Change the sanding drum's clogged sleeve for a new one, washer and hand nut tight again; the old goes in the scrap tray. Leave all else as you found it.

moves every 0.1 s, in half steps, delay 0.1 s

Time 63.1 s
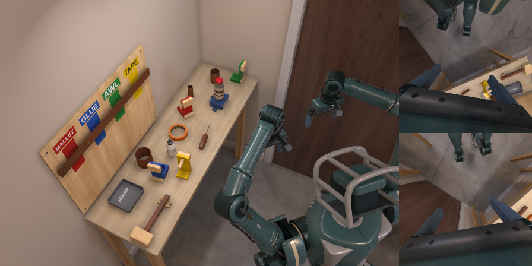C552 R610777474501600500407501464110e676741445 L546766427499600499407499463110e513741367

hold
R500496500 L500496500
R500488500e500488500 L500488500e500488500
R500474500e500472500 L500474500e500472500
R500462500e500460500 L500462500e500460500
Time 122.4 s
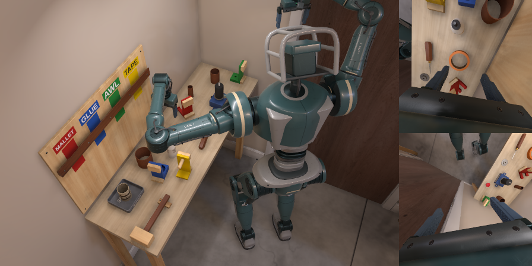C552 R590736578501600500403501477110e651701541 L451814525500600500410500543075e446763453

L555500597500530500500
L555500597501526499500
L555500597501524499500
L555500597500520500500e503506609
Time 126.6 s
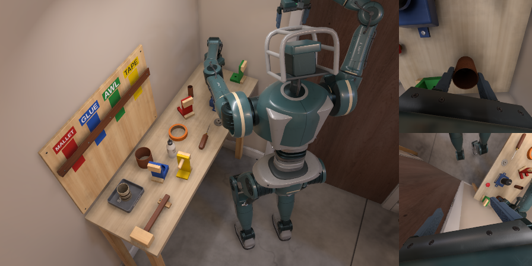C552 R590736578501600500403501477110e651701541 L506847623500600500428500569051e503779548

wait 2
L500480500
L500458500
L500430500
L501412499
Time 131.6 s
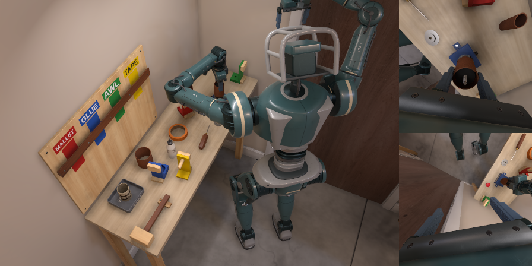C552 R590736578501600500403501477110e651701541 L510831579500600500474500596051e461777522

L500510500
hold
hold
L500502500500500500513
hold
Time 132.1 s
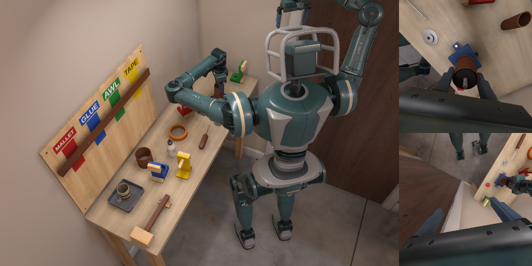C552 R590736578501600500403501477110e651701541 L510832579500600500474500596052e461777522

hold
hold
hold
hold
L500478500
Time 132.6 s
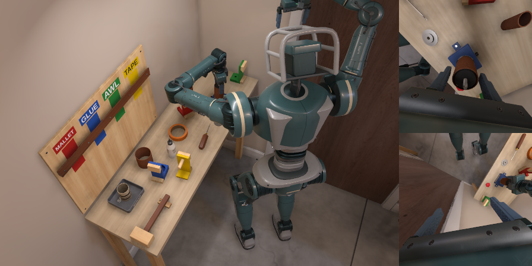C552 R590736578501600500403501477110e651701541 L510832579500600500474500596065e461777522

L500452500
L500426494500502500500e493462499
L499416480500508500500
L498434446500522500500
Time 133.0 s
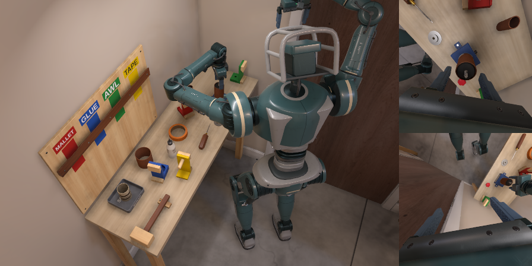C552 R590736578501600500403501477110e651701541 L510819577500600500476500597065e460771522

L496464412500536500500
L495488393500542500500
L495502390499540501500
L496528398499538501500
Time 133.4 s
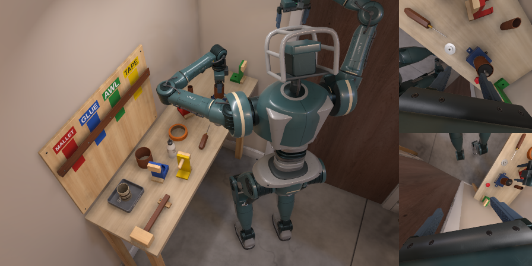C552 R590736578501600500403501477110e651701541 L510814557500600501503499600065e452769509

L496554412499536501500
L498582443500524500500
L499600475
L501608493e502536491
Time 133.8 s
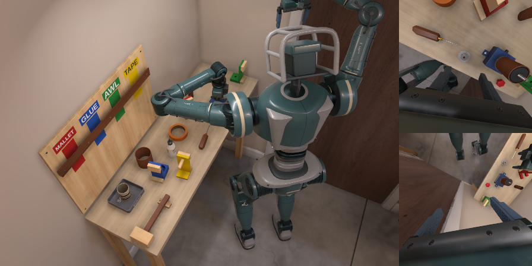C552 R590736578501600500403501477110e651701541 L509829544500600501520499598065e448775499

L500604500e506532500
L500584500
L500560500
L500532500500500500500
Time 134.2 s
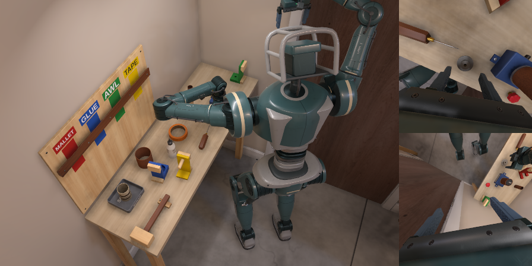C552 R590736578501600500403501477110e651701541 L509848544500600500520500598065e450781499

hold
hold
hold
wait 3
L500514500500500500481
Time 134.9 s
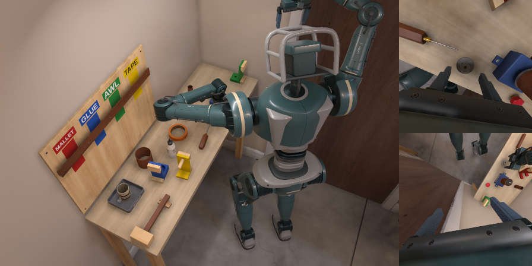C552 R590736578501600500403501477110e651701541 L509849544500600500520500598065e450782499

L499530499
L499540499
L500538500
L500532500
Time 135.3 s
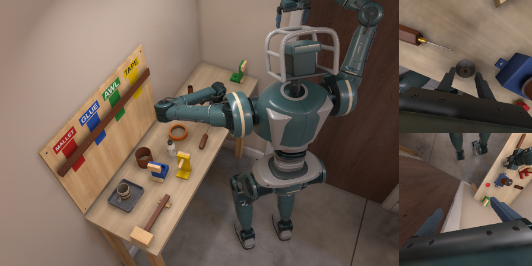C552 R590736578501600500403501477110e651701541 L509856544500600500520500598046e450784499

L500522500
hold
L500504500
L500500500
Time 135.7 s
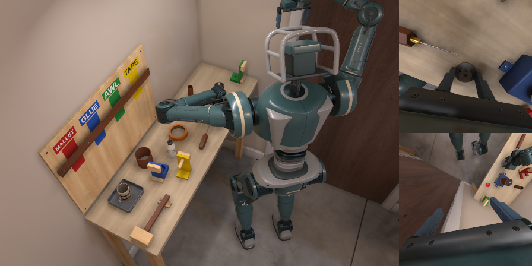C552 R590736578501600500403501477110e651701541 L509859544500600500520500598046e451786500

hold
L500500500500500500466
L500500500
hold
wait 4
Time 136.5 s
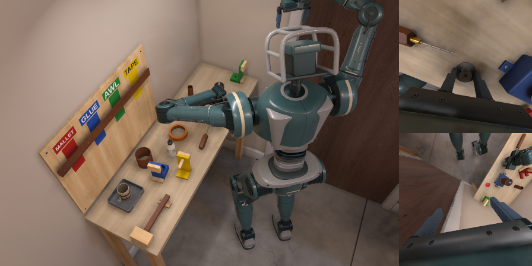C552 R590736578501600500403501477110e651701541 L509859544500600500520500598030e451786500

hold
hold
hold
L500478500
L500454500
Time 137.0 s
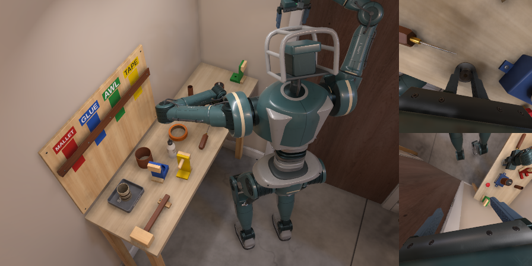C552 R590736578501600500403501477110e651701541 L509859544500600500520500598027e451785499

L500424500
L500406500e492460500
L500394500e493452505
L501392499
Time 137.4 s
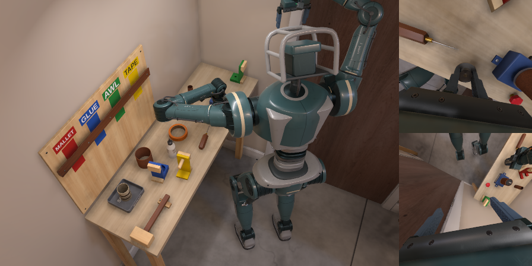C552 R590736578501600500403501477110e651701541 L509842544500600501520499598027e449777499

L501392501
L500396508499498499500
L502414537499486499500
L503436571500472500500
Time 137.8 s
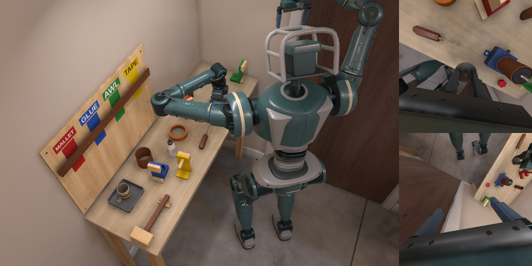C552 R590736578501600500403501477110e651701541 L509820545500600500519500598027e449770502

L505464595500462500500
L506486603500462500500
L504500605500464500500
L503508600500466500500
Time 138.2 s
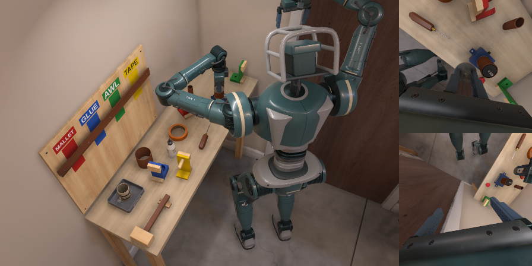C552 R590736578501600500403501477110e651701541 L510813565500600500493501600027e456769517

L502518575501472501500
L502526545501478501500
L501520520503488500500
hold
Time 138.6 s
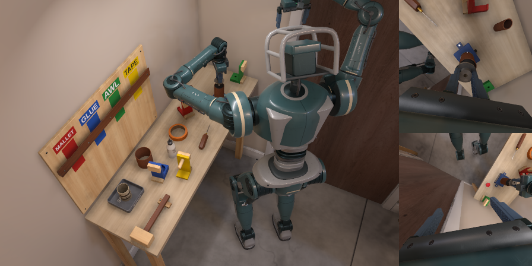C552 R590736578501600500403501477110e651701541 L511817579500600500474500597027e461771523

hold
hold
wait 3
L500502500
L499506501
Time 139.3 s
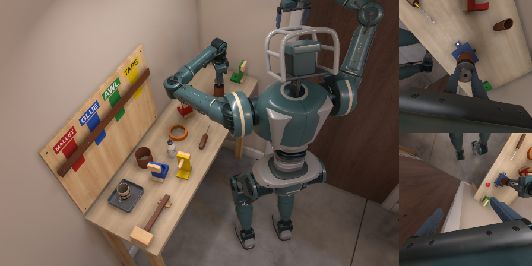C552 R590736578501600500403501477110e651701541 L510817579500600500474500597027e461771523

L499510501
L501510501
L501510501
L500510500
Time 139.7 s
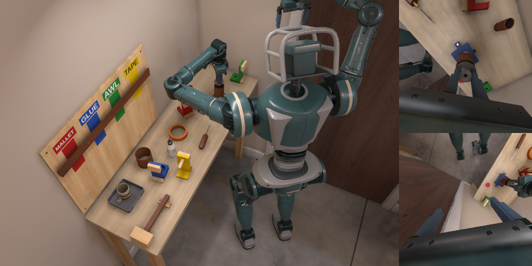C552 R590736578501600500403501477110e651701541 L511819579500600500474500597027e461772523

L500512500e499498499
L500512500
L500510500
L500510500
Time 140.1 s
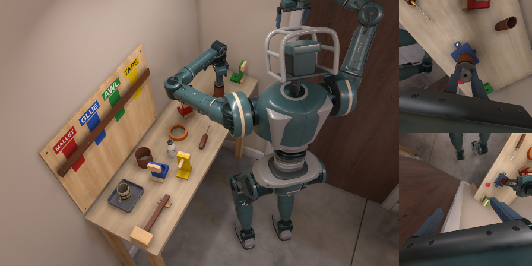C552 R590736578501600500403501477110e651701541 L510822579500600500474500597027e461772523

L500510500
L500510500
L500510500
L500512500
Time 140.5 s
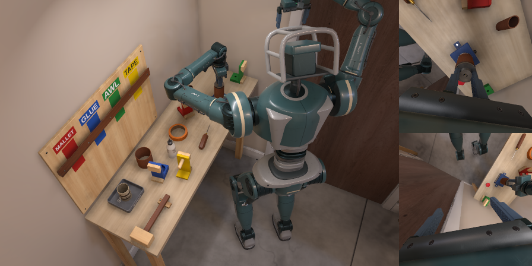C552 R590736578501600500403501477110e651701541 L510824579500600500474500597027e461773522

L500508500
hold
L500500500
hold
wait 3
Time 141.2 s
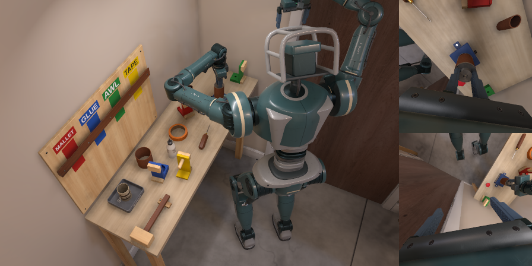C552 R590736578501600500403501477110e651701541 L510825579500600500474500597027e461773522

hold
L500500500500500500513
hold
hold
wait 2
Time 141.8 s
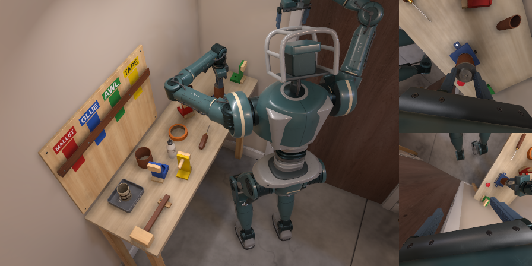C552 R590736578501600500403501477110e651701541 L510825579500600500474500597040e461773522

hold
L500478500500500500520
L504458501499504501500
L529448510499526501500
L557452520500550500500
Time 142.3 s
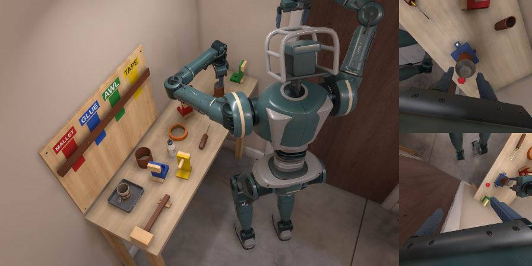C552 R590736578501600500403501477110e651701541 L513818580500600500481500598060e462771525

L582470529500562500500
L595492533500566500500
L593522531500568500500
L579548529501566499500
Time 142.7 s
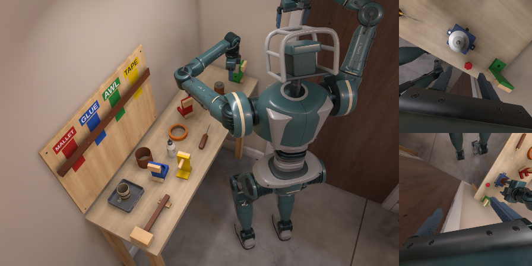C552 R590736578501600500403501477110e651701541 L531816586500600500528501596060e475769537

L552578518500542500500
L524596509
L507602504
L501600501501500499500
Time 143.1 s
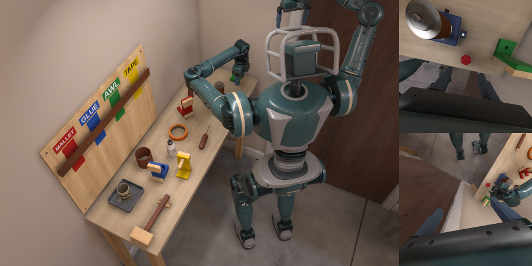C552 R590736578501600500403501477110e651701541 L538834589499600499545501589060e482778540

L500582500
L499560499
L500530500
L500510500
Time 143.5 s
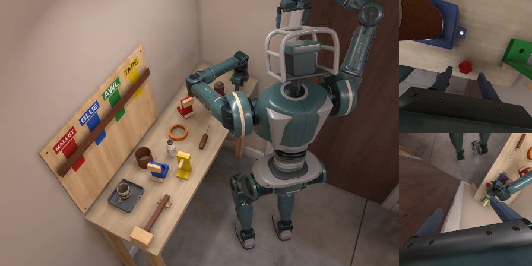C552 R590736578501600500403501477110e651701541 L538848589500600499546501589060e483784539

hold
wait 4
L500514500
L500530500
L501542499
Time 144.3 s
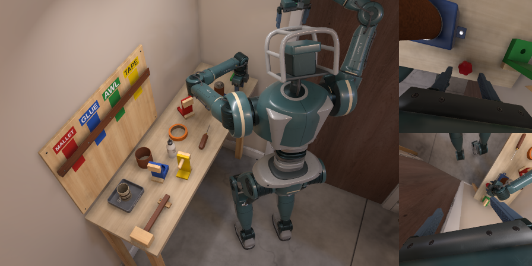C552 R590736578501600500403501477110e651701541 L538849589500600500546500589060e483786539

L500542500
L500534500
L500522500
L500510500
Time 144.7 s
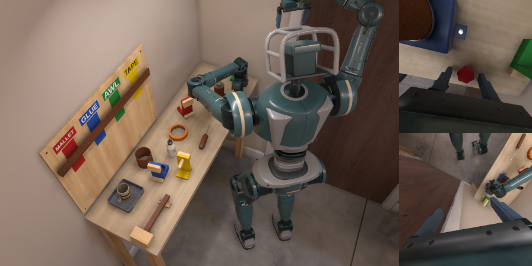C552 R590736578501600500403501477110e651701541 L538857589500600499546500589060e484789538

L500504500
hold
hold
L500500500500500500468
hold
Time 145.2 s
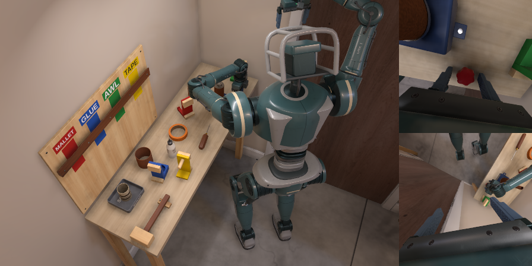C552 R590736578501600500403501477110e651701541 L538858589500600500546500589059e485789538

hold
hold
hold
hold
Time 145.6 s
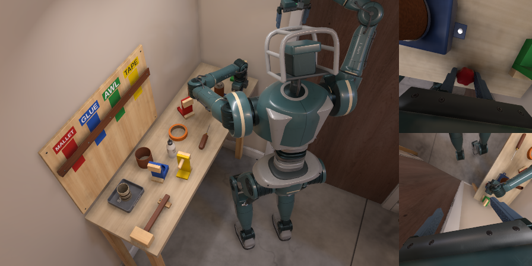C552 R590736578501600500403501477110e651701541 L538858589500600500546500589039e485789538

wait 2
L500480500
L500456500
L500428500
L501412499
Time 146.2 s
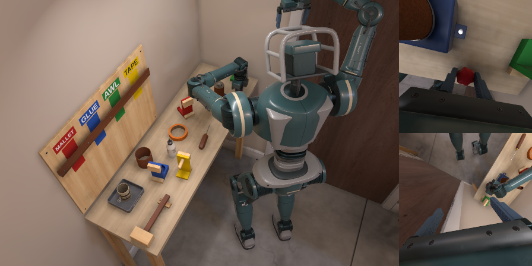C552 R590736578501600500403501477110e651701541 L538852589500600500546500589039e483786539

L500400500
L500398500
L500396500
L500398500
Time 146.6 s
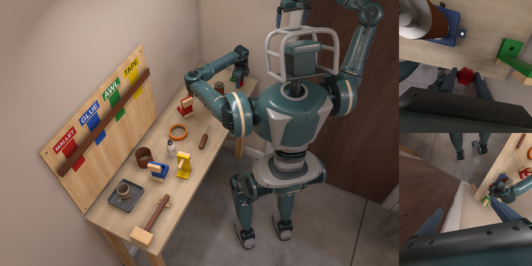C552 R590736578501600500403501477110e651701541 L538831589500600500546500589039e481776540

L494400497500498500500e496444504
L486408492500490500500
L470432489500470500500
L455460484499448499500
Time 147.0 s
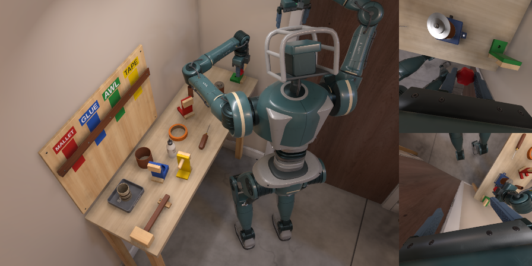C552 R590736578501600500403501477110e651701541 L536811588500600500540500591039e478766539

L444482481499438499500
L437496477499436501500
L432500476499436501500
L432502476499434501500
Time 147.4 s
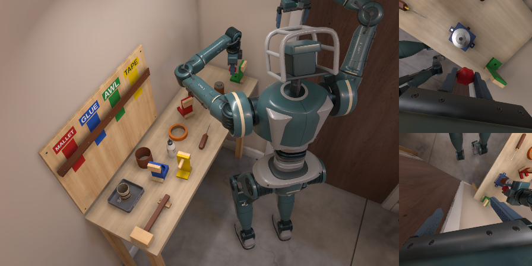C552 R590736578501600500403501477110e651701541 L524808583500600500497500600039e469766532

L438510479499436499500
L447518481500442500500
L465528487500460500500
L484532494499482501500
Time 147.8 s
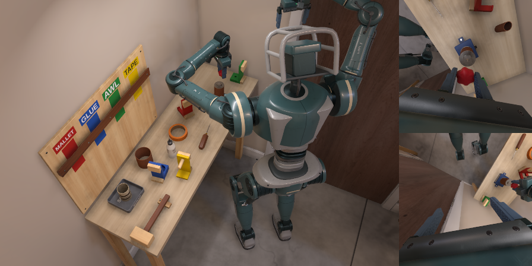C552 R590736578501600500403501477110e651701541 L512810579500600500455500589039e461768524

L494522497499494501500
L497508500500498500500
hold
hold
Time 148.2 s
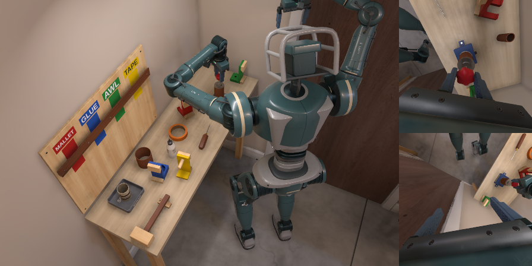C552 R590736578501600500403501477110e651701541 L510814578500600500450500587039e461769523

hold
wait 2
L501512501
L500524503
L499524501
